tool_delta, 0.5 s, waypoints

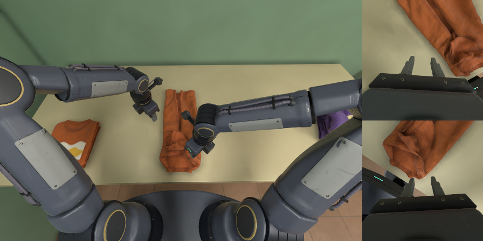R 63 568 263, -4 100 7, 73 -2 69, 43. L -134 561 429, 6 99 14, 70 6 -71, 43. Base. Head 0 54. Camera 680, 0 81 58, 100 0 0

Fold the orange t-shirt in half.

R483486531502509432505 L404591506493506560503 B500500500 E500499
